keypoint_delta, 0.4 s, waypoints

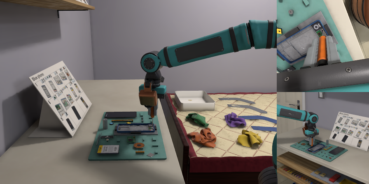R 59 385 978, 0 100 0, 96 0 -28, 15. Base. Camera 1274, 0 29 96, 100 1 0

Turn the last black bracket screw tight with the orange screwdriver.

R499499501519501476482501522 B500500500
